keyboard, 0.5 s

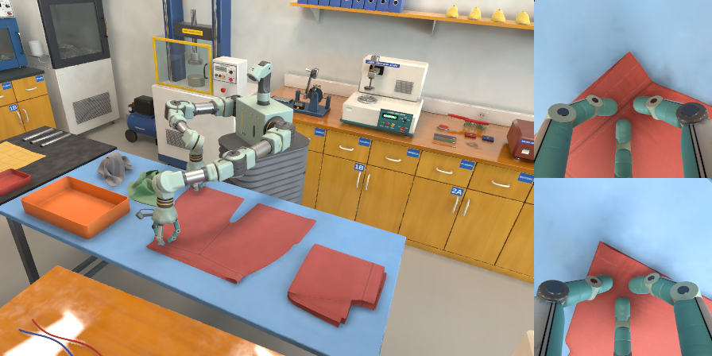R -284 927 1503, 0 100 0, 90 0 -44, 21, tips 0 -22 144, 15 8 142, -15 8 142. L -343 924 1097, -6 98 -20, -81 7 58, 21, tips 0 22 144, 15 -8 142, -14 -8 142. Base. Camera 940, 3 50 87, 100 -5 0

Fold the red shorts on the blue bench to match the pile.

R> r1 z40 thumb 0 -4 -1 index 4 2 0 middle -3 2 0 L> d1 f1 z37 thumb 0 1 -2 middle -4 -2 0
